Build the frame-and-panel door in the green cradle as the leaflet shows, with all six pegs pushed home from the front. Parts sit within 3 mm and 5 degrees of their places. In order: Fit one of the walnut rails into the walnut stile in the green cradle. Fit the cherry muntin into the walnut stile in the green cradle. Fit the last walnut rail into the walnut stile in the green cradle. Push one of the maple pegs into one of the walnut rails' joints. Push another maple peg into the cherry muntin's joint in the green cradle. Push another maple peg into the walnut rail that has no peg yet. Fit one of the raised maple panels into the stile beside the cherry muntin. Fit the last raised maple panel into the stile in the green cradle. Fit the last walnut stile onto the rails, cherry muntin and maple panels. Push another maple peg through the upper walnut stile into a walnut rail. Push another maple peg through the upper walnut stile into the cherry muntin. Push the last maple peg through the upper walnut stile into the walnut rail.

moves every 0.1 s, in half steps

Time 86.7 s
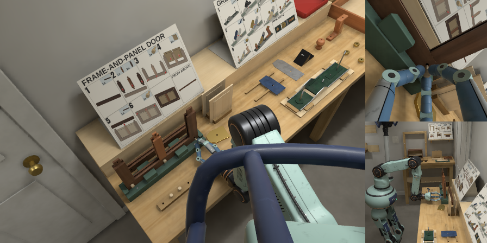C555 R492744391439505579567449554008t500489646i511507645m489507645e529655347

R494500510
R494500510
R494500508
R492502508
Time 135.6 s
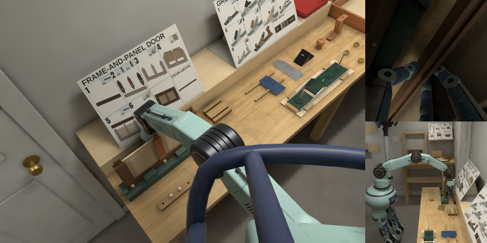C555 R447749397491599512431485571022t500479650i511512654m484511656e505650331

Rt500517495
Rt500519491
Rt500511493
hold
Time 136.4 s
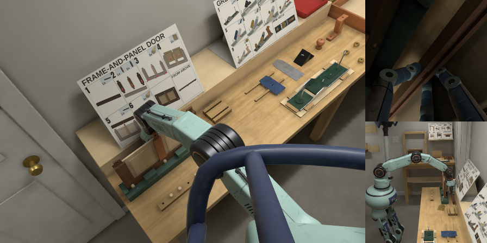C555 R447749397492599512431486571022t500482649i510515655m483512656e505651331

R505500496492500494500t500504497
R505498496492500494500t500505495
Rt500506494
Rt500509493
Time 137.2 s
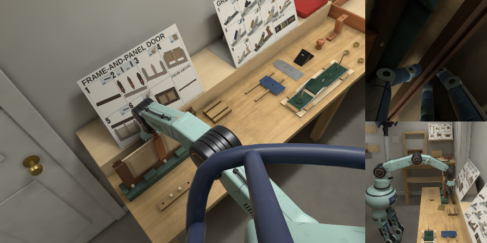C555 R448749396496600507431492572022t500484646i511516655m483514656e504654332

Rt500512499
Rt500513498i499495500
Rt500511496
Rt500509493
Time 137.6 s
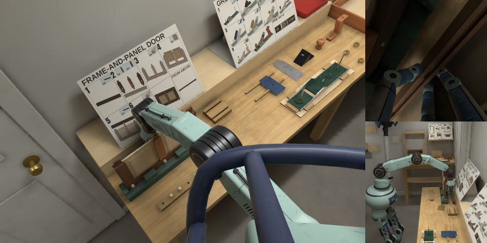C555 R448749396496600507431492572023t500486649i511519655m483516656e504653332

hold
hold
hold
hold
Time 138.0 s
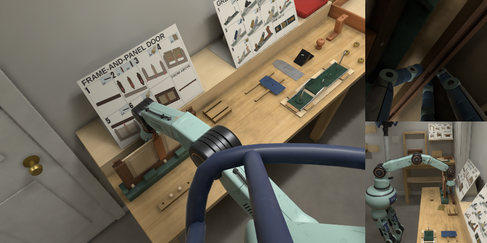C555 R448749396496600507431492572023t500485647i511518655m483515656e504654332

Rt500502500
Rt500503500
Rt500505499
Rt500509497
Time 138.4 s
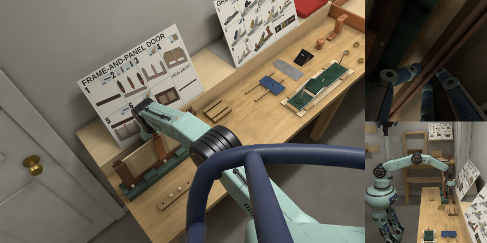C555 R448749396496600507431492572023t500483648i511517655m483514656e504653332

Rt500512495
Rt500513493
hold
hold
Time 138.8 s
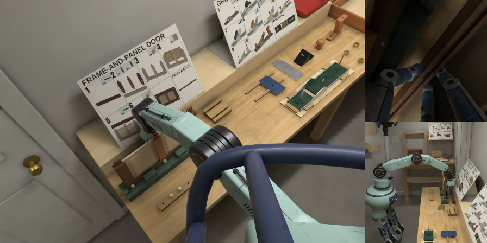C555 R448749396496600507431492572023t500485647i511518655m483515656e504654332

hold
R500480500
R500458500
R500436500
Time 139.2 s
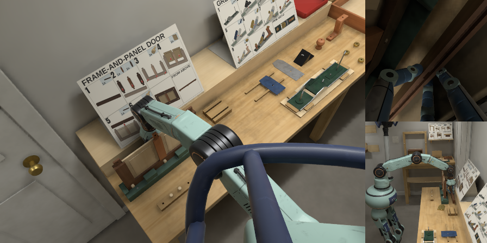C555 R448745396496600507431492572023t500485647i511518655m483515656e505651331

R500426500
R498428501
R500434500
R500444500
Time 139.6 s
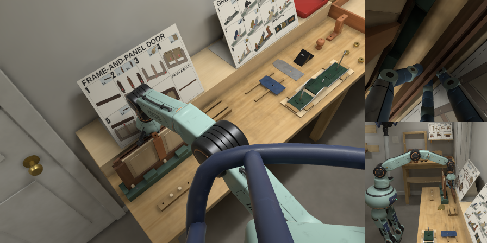C555 R448729396496600507431492572023t500485647i510518655m483515656e506644329

R500458500
R500478500
R500492500
hold
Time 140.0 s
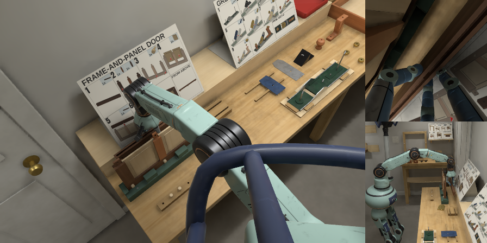C555 R448724396496600507431492572023t500485647i510518655m483515656e507642328

hold
R500478500
R501452504502500499500
R511428518505502496500
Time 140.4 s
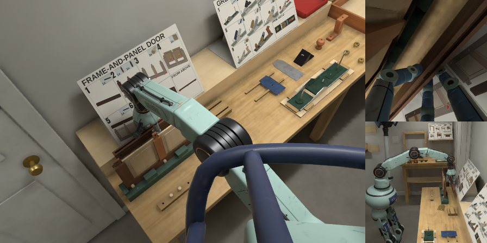C555 R448717397497600508431492572023t500485647i511518655m483515656e507640328

R523414529508504492500
R540406530509506489500
R555404524511508487500
R567402519514508484500
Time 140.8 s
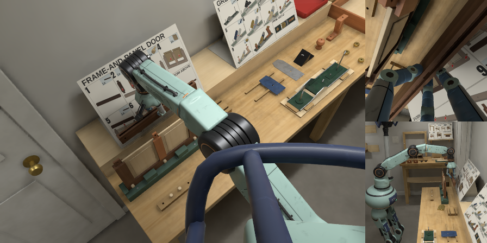C555 R458697403505599516433492574023t500485647i511518655m483515656e510635327

R572408511514508482500
R578410505513508480500
R583414500515508479500
R587420492516506475500
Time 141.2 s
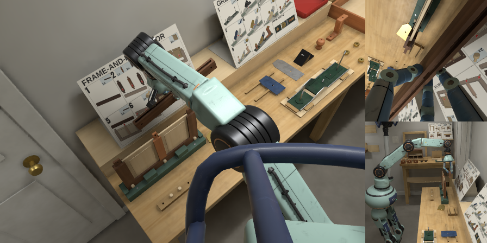C555 R476678404521594526437493577023t500485647i511518655m483515656e517622322

R590428481515506471500
R592446466516506462500
R595468453518504453500
R584506445520504447500
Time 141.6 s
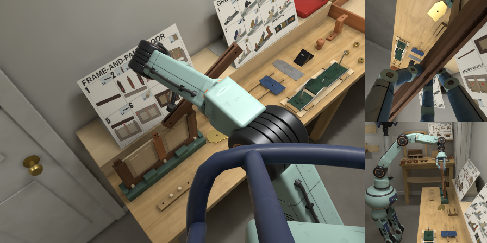C555 R497668396547580536439501579023t500486647i511518655m483515656e524609311

R578538443525504441500
R564566447529504440500
R557582451530502442500
R553598452532502443500
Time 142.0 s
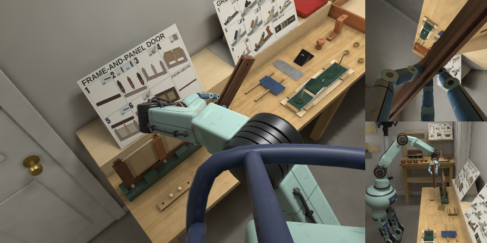C555 R512681386576544548443509582023t500486647i511518655m483515656e521608306

R552606454533500445500
R548608457532498450500
R542602463527498457500
R528588475519498470500
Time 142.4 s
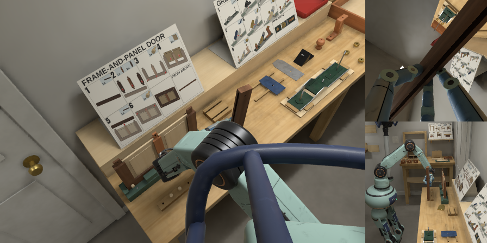C555 R521702378584504554446510583023t500486647i511518655m483515656e507624314

R519576484512500482500
R509556493
R503538497501500498500
R502518499
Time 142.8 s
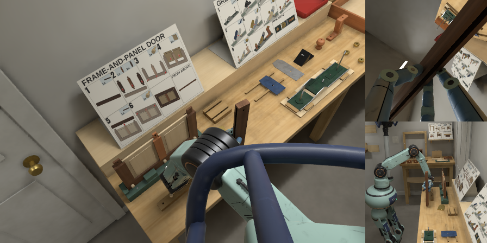C555 R523713376584497554446510584023t500486647i511518655m483515656e501637320

R500506500
hold
hold
R500502500
R500506500
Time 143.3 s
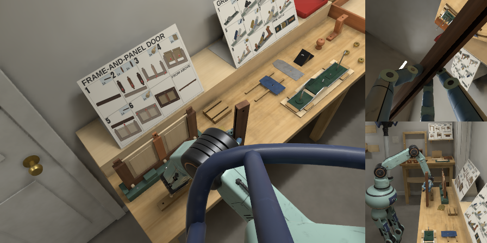C555 R523714377584498554446510584023t500486647i511518655m483515656e501638320

R499510498501500502500
R499510498
R499510498502500499500
R500512500
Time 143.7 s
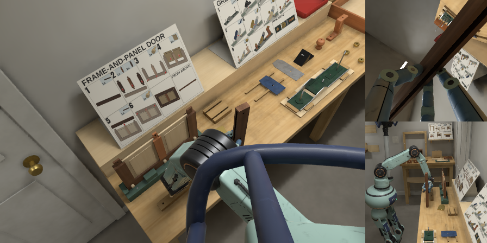C555 R523716376584497554446509584023t500486647i511518655m483515656e500639320

R500512500
R500510500
R500500500
hold
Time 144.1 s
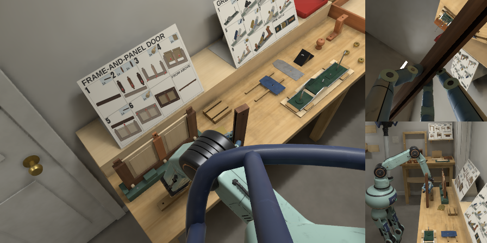C555 R523717376584497554446509584023t500486647i510518655m482515656e499641321

hold
hold
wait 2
Rt500501500i499495500m503494499
Rt500496502i503497501m499496500
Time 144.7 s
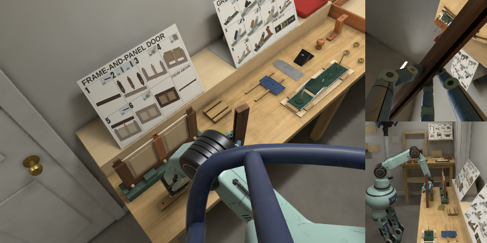C555 R523717376584497554446509584023t500485647i510518655m483515656e500641321

Rt500479506i518506502m483505501
Rt500459505i539518498m463517497
Rt500450500i547519494m454525492
Rt500456494i544518490m463521490
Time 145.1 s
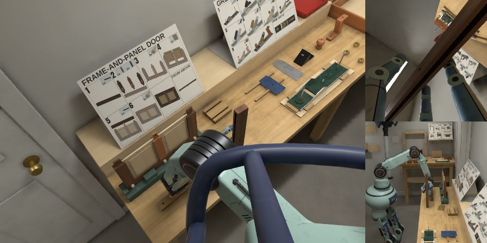C555 R523717376584497554446509584074t500453654i532526658m460523657e500641321

Rt500473493i530512489m477513491
hold
hold
Ri503501499
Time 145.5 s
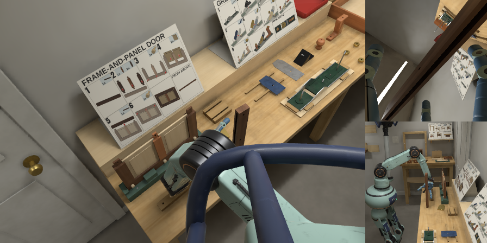C555 R523717376584497554446509584142t500418647i570541647m430540647e500641321

hold
hold
Rt500501500
hold
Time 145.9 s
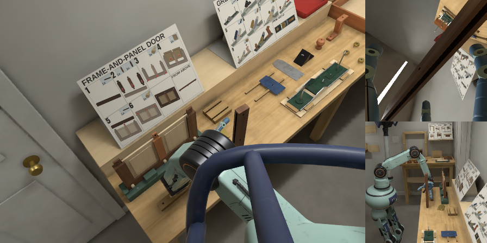C555 R523717376584497554446509584142t500418647i571541647m429541646e500641321

hold
hold
hold
R480500487t500508500i492496500m508496500
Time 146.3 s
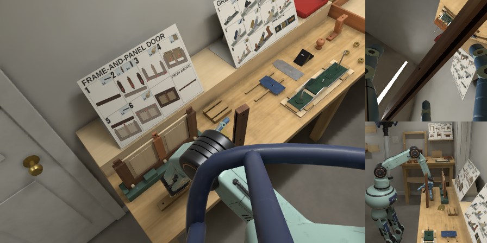C555 R522717376584497554446509584142t500419647i571541647m429541646e500641321

R460500476501500502500t500512500i489494500m511494500
R449490473498506509500t500511500i491495500m510494500
R447478481497514518500t500508500i491495500m510494500
R462458504495526533500t500506500i491495500m510494500
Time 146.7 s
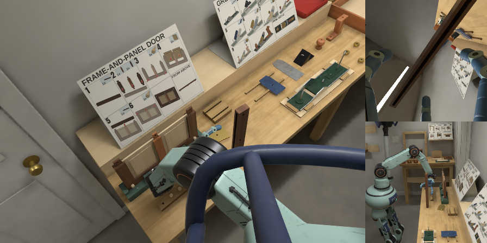C555 R512714371587507548451505587116t500433647i557533647m444532647e496639316

R482442526492536546500t500505500i491495500m510494500
R496440538493542550500t500505500i491495500m510494500
R501444541495546549500t500507500i491494500m510494500
R505450540494548547500t500508500i491494500m510494500
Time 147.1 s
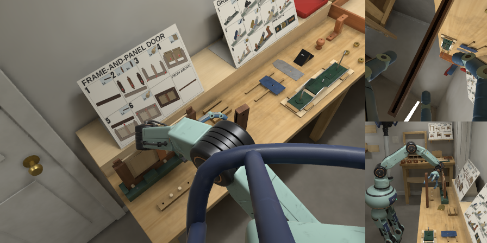C555 R511703378589542518481497598093t500441647i546527647m456525647e506628318

R511456540494548545500t500509500i491494500m510494500
R517464539493550543500t500508500i490494500m510495500
R520474536493552541500t500508500i491495500m505498500
R520484536493554541500t500508500i495498500m504498500
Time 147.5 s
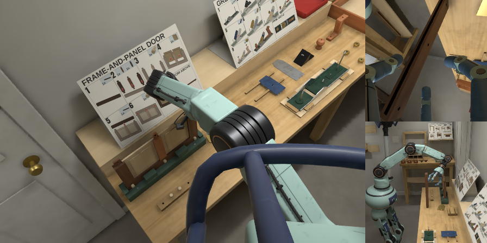C555 R514696385571569484520502598070t500451647i535520647m465520647e517628327

R521494538493554541500t500511500i496498500
R527504536492554540500t500503499i494497498m506496499
R532510533490554538500t500511497i483490495m516491495
R536516525487556537500t500504499i496498499m503498499
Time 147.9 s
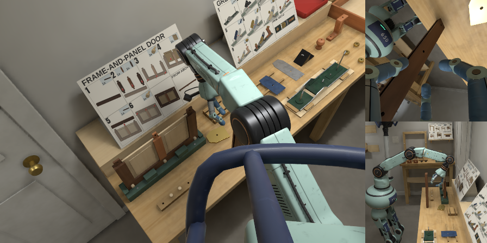C555 R518697391536583457554519582047t500462645i525514644m476514644e528635338

R541518520485556535500t500503500i505503501m495503501
R544520515484556533500t500499501
R543522511482556534500
R543522505478556533500
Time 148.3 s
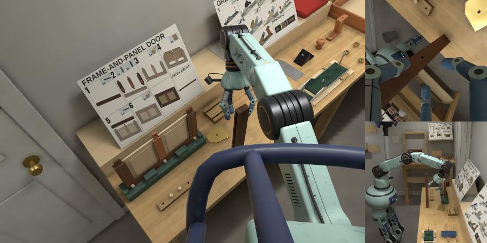C555 R526701394493580441573544552059t500462646i532519646m468519646e544640346

R544524500476556534500
R543524496474556532500
R541524491474554532500m499500500
R539524485476552532500
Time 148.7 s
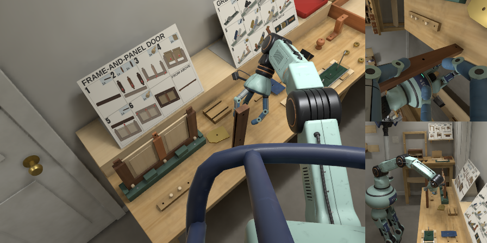C555 R534706393450561439572568510059t500462646i532519646m468519646e561642349

R536520480476550527500
R533518476478544525500
R525516478481534520500
R518512483487524514500
